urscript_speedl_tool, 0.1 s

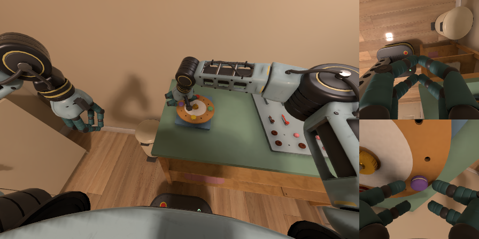R 1 411 423, -12 92 37, -95 0 -31, 35, tips 19 -26 110, 19 25 111, -19 21 109, -19 -21 110. L -285 328 228, 1 100 0, 28 -1 96, 0, tips 18 5 130, 19 -8 130, -19 -8 130, -19 5 130. Base. Camera 455, 0 80 60, 100 0 0

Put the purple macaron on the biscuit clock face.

speedl(in_tool([0.000, 0.000, 0.000, 0.00, 0.00, 0.00]), a=5) # right
rq_move(163) # right
set_thumb([0.000, -0.019, 0.006]) # right
set_index([0.000, -0.024, -0.002]) # right
set_middle([0.000, 0.000, 0.000]) # right
set_ring([0.000, 0.000, 0.000]) # right
speedl(in_tool([0.000, 0.000, 0.000, 0.00, 0.00, 0.00]), a=5) # left
rq_move(255) # left
set_thumb([0.000, 0.000, 0.000]) # left
set_index([0.000, 0.000, 0.000]) # left
set_middle([0.000, 0.000, 0.000]) # left
set_ring([0.000, 0.000, 0.000]) # left
set_base([0.000, 0.000, 0.00])
